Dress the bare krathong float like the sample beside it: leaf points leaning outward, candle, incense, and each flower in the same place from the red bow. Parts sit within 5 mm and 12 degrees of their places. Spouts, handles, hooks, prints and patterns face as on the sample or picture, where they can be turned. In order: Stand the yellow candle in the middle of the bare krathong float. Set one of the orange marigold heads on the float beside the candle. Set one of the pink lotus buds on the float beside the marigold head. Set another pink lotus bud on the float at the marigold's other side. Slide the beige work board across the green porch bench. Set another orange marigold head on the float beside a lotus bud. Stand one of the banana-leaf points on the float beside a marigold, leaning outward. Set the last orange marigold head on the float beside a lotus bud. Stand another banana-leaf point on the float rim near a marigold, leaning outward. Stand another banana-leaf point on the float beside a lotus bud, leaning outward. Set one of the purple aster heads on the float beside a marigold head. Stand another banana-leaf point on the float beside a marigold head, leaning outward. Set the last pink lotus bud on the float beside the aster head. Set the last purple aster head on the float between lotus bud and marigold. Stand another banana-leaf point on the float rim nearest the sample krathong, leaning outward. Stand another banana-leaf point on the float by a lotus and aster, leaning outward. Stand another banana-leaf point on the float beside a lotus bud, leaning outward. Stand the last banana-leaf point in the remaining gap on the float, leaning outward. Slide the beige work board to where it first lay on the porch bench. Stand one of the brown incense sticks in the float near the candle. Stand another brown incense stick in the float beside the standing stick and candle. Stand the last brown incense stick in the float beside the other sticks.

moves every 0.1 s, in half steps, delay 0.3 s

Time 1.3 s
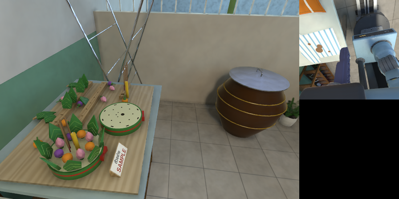C534 R534582226500600501599500487072e559539148

hold
R500496500
R500488500e500486500
R500476500e500472500
R500462500e500462500
R500452500e500460500
R500450500e500460502
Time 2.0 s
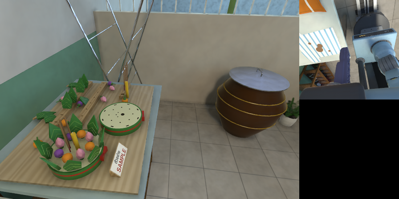C534 R534580226500600500599500487072e559538148

R500454500e500460502
R500458500e500460500
R500462500e500460500
R500464500e500460500
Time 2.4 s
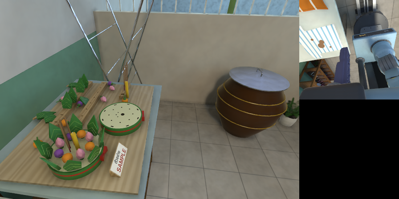C534 R534569226500600501599500487072e559529148

R500460500e500458500
R500460500e500458500
R500458500e500458500
R500460500e500458500
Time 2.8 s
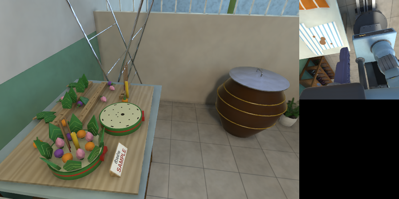C534 R534561226500600500599500487072e559520148

R500458500e500458500
R500460500e500458500
R500460500e500458500
R500466500e500458500
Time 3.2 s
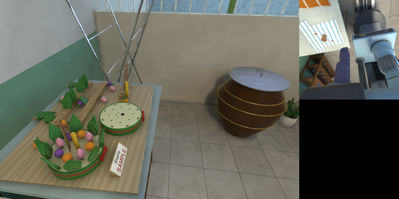C534 R534551226500600500599500487072e559511148

R500476500e500466498
Re500482500
hold
hold
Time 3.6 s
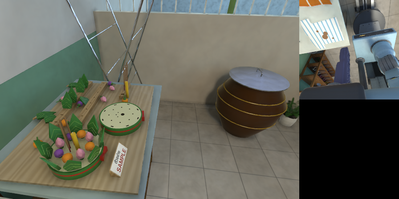C534 R534543226500600500599500487072e559502148

hold
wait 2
B502500500
B507500500
B512500500
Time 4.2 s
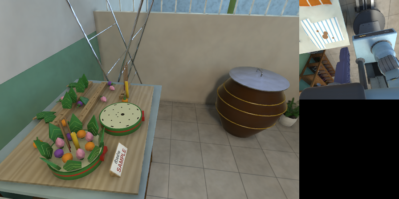C534 R534543226500600500599500487072e559499148

B517500500
B522500500
B527500500
B532500500
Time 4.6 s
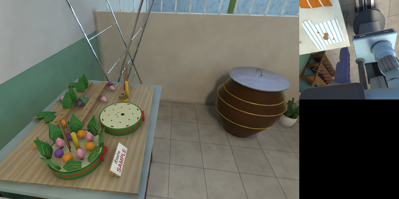C534 R534543229500600500599500487072e559499151

B537500500
B541500501
B545501501
B548501500
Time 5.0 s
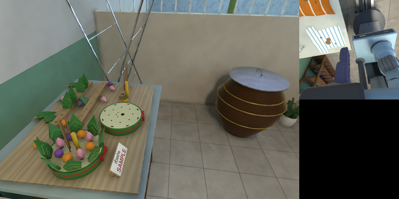C534 R536543242500600501599500487072e560499162

B552499500
B556499500
B560501500
B562501500
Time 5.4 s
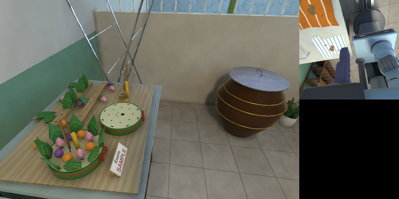C534 R538543262500600500599500487072e563499182

B564500501
B566500501
B568500500
B569500500
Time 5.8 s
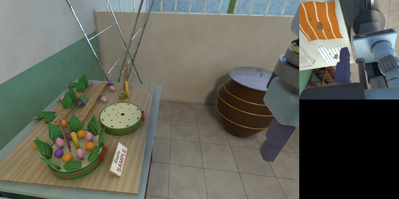C534 R541543288500600500599500487072e566499207

B571500501
B572500501
B572500500
B571500500
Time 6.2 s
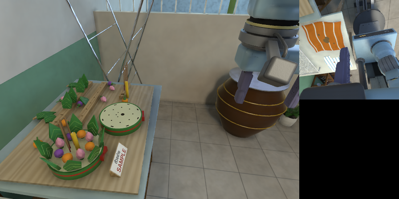C534 R545543318500600501599500487072e570499237

B571500500
B570500500
B570500501
B568500501
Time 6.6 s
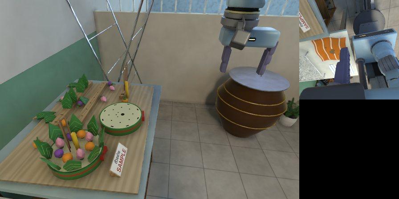C534 R549543350500600500599500488072e574499268

B565500500
B564500500
B561500500
B558499501
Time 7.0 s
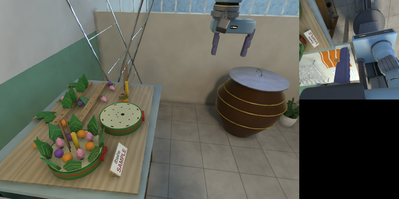C534 R552543379500600500599500488072e577500298

B555499501
B552500500
B548500500
B543500500
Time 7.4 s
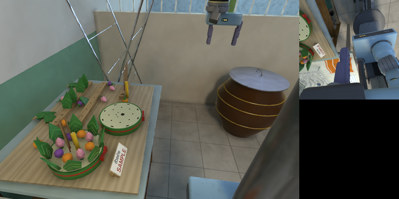C534 R556543405500600500599500488072e581499325

B539500500
B535500500
B530500500
B525500500
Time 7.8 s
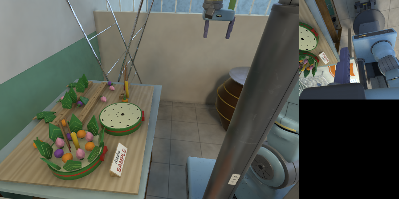C534 R558543426500600500599500488072e583499346

B520500500
B515500500
B510500500
hold
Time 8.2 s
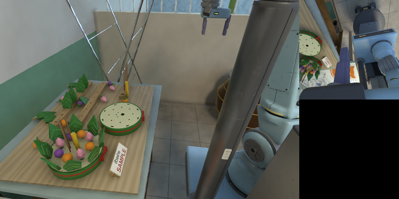C534 R560543438500600500599500488072e585499360

B501500503
B500500509
B500500518
B500500527
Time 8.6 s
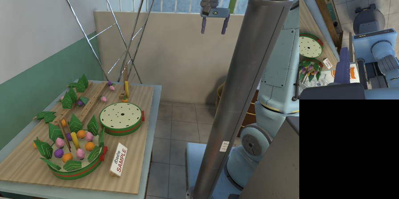C534 R560543442500600500599500488072e586499365

B500500536
B500500545
B500500551
B500500558
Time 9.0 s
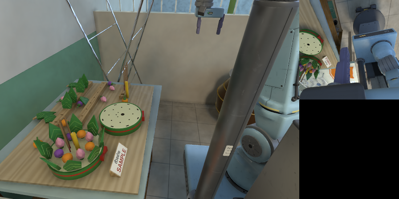C534 R553543439500600500600500494072e584499364

B500500564
B500500570
B500500574
B500500576
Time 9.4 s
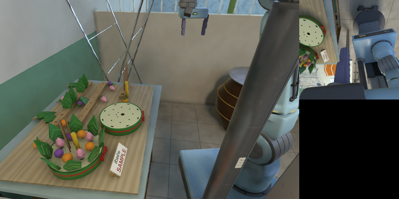C534 R535543432500600500599500511072e578499363

B500500579
B500500581
B500500581
B500500580
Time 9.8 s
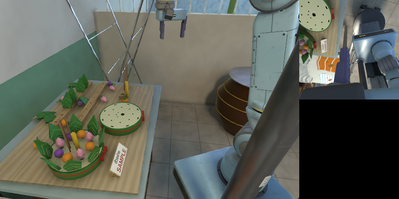C534 R512543416500600500594500533072e570499359

B500500578
B500500576
B500500572
B500500568
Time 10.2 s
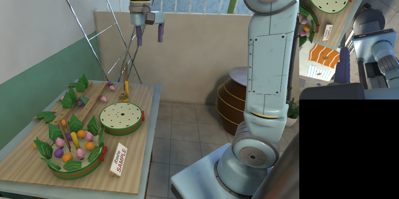C534 R493543394500600500583500555072e563499353

B500500562
B500500555
B500500548
B500500540
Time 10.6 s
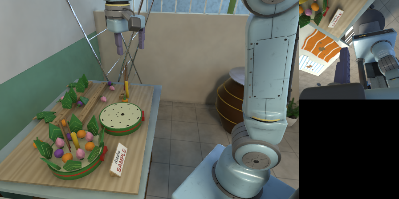C534 R481543371500600500570500572072e558499346

B500500532
B500500524
B500500515
hold
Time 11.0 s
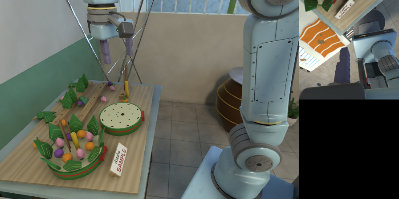C534 R476543356500600500559500581072e556499341

hold
hold
hold
hold
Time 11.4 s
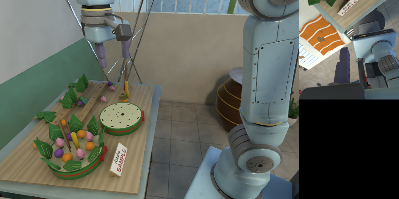C534 R475543351500600500556500583072e555499339

R502510518500496498500
R502522538500490496500
R502544557499484494500
R504562565499478494500
R505570567501474492500
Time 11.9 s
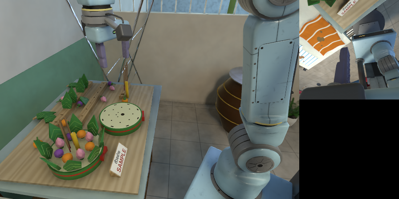C534 R475543353500600500555500584072e555500339

R506572565501474492500
R506574565499476492500
R506574565497476492500
R504574565497474492500
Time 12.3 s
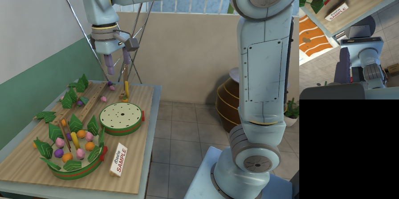C534 R476556366505600500541498591072e551501343

R504574565499474492500
R504574563499476492500
R506574561497476492500
R504572557497476494500
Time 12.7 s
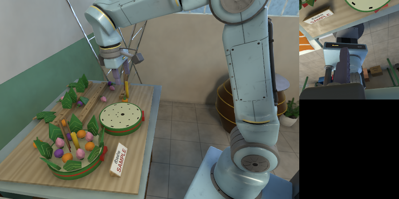C534 R477572380512599500522497598072e544504349

R503568551497478494500
R502558536499486494500
R502542524500492498500
R501522510500496500500
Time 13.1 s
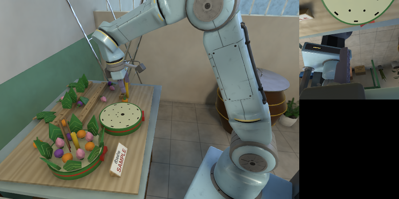C534 R478588394518598500503499600072e536509357

hold
hold
hold
hold
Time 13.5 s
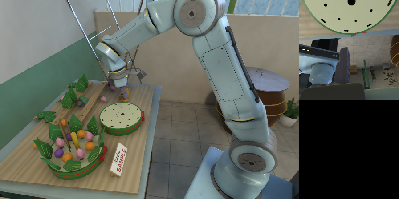C534 R478598400521598501495500600072e531513361

R500490518500494500500
R498480542502484500500
R495486570504470498500
R491498592504456496500
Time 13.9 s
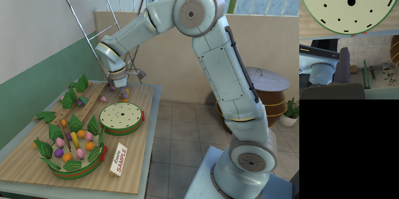C534 R478598400521598501495500600072e531513361

R492506606505450494500
R491508610505448494460
R491510608505448494460
R491516608505448492460
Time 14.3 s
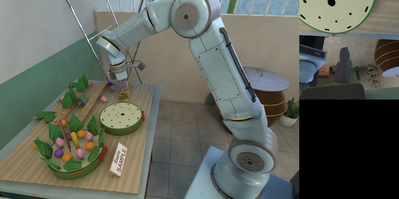C534 R477595414521597508474498596072e529515367

R492526600505450490461
R491534588505456490500
R492538560505468492500
R493536531504480496500
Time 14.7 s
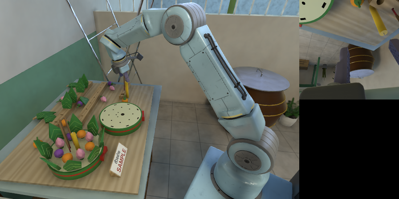C534 R475598437521596519438498579051e525524379

R495522510502492498500
hold
hold
R500500500
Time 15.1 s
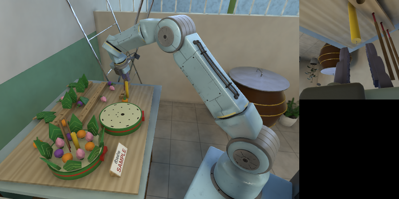C534 R474605451521594527421500561024e521532386

R500502500
R502514500
R502526500
R500532500
R500532500
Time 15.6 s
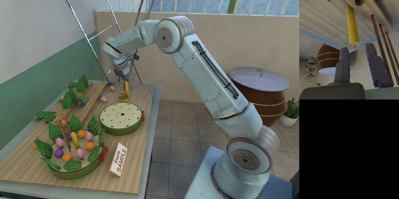C534 R474606451521594528420500560024e521532387

R498530500
R498528502
R498518502
R498506504
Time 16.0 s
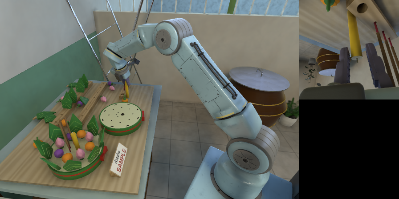C534 R474613451521594527420500561024e520534388

R498500502
hold
R500500500500498500476
hold
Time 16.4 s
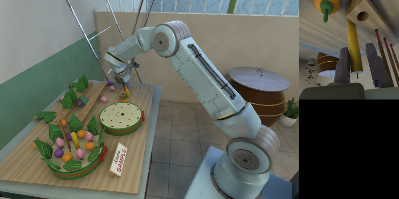C534 R473617452521594527420500561024e519536389

hold
hold
hold
hold
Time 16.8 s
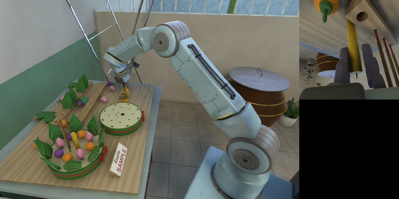C534 R473617452521594528420500560015e519536389

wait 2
R500482500
R500464500
R500450498500502502500
R499448494500506502500
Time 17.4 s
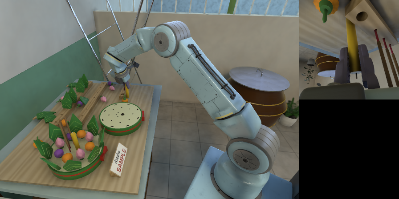C534 R473617452521594528420500560014e519536389

R500440476498516502500
R501436452498528502500
R499444426498536502500
R499460407498540500500
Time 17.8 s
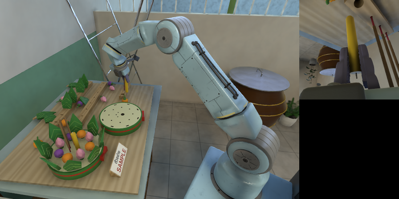C534 R473606451521594527422499563014e521532387

R498474399498540500500
R498486395498540500500
R500498394498542498500
R500510394500542496500
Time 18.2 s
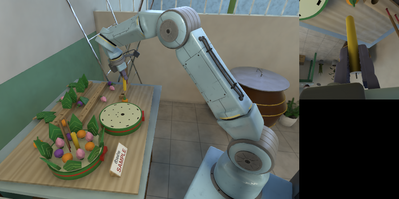C534 R473595434526595519442499582014e522525378

R499528403500540496500
R500542420500536496500
R499548450500526498500
R498544476500514498500
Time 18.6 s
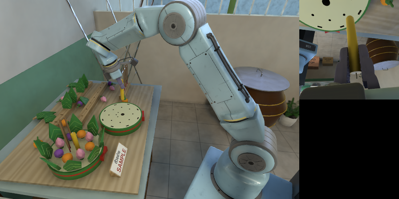C534 R473595411531595510470499595014e523519367

R501526494
hold
R500500500
hold
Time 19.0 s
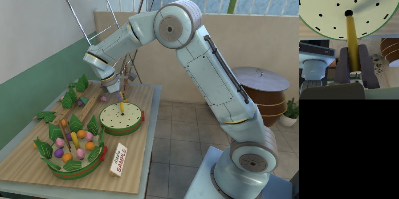C534 R473605401534594505486500599014e520520363

R500500500
hold
hold
hold
hold
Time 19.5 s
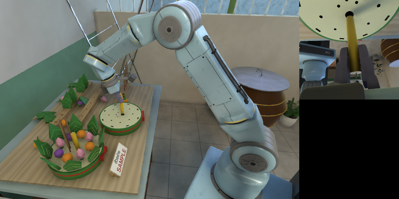C534 R473605401534594505486500599014e519521363

R502508500
R500514500
R498514502
R498510502
R500510500
R500510500
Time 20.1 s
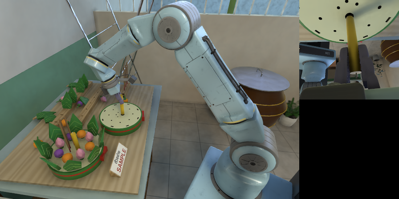C534 R473607401534594505486500599014e519521364

R500506500
hold
hold
hold
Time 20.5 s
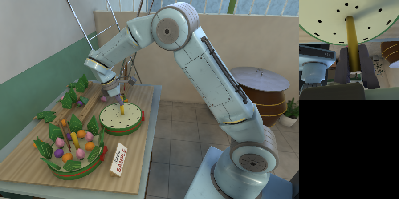C534 R473608402534594505486499599014e518522364

hold
R500510500
R502516500
R502520500
R500522502
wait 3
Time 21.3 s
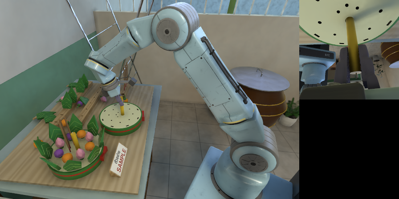C534 R473609401534594506486499599014e518522364

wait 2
R502522500
R502528500
R502530502
R502530502
hold
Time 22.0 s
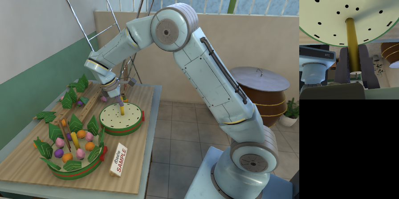C534 R473610401534594506486499599014e518522364

hold
hold
R502524500
R502530502
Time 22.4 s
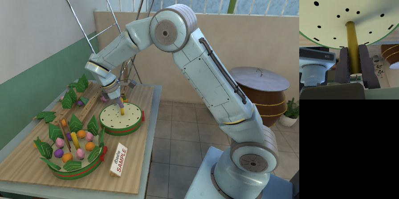C534 R473611401534594506486499599014e517523365

R502532502
R502532502
R502530500500500500500
hold
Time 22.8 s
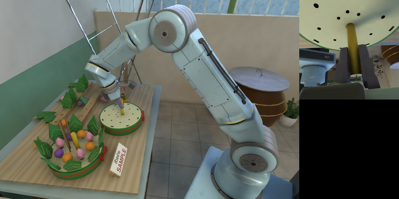C534 R473613401534594506486499599014e517523365

R502510502
R502498502498500500510
R502496500500500500506
R502496500500500500500
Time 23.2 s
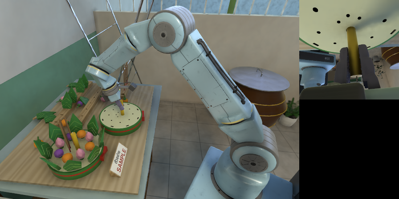C534 R473615401534594506486499599014e516524365

hold
hold
hold
hold
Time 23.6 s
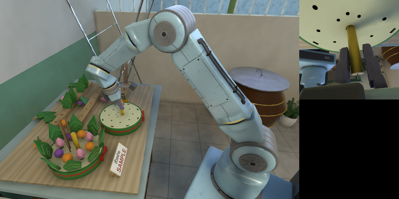C534 R473614402534594505486499599020e517523365

hold
R498502500
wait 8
R500500496
R502496496
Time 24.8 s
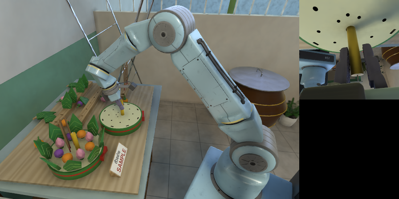C534 R473614402534594505486500599020e516524365

R512480497
R526462501
R534450503
R531450507502504502500
R520466522507512511500
